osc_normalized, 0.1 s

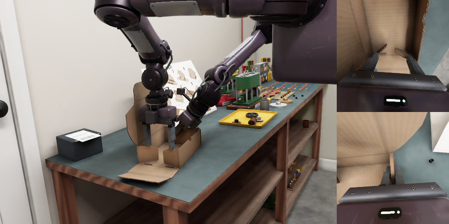R 565 -67 39, 66 18 -73, 26 -96 0, 10. L 478 108 71, 0 0 -100, -99 -15 0, 75. Base. Camera -139 782 397, 63 -74 -24, -77 -64 -6

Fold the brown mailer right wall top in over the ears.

[0.000, 0.004, -0.026, 0.000, 0.000, 0.000, 0.84, -0.002, 0.001, 0.001, 0.000, 0.000, 0.000, -0.38, 0.000, 0.000, 0.000]
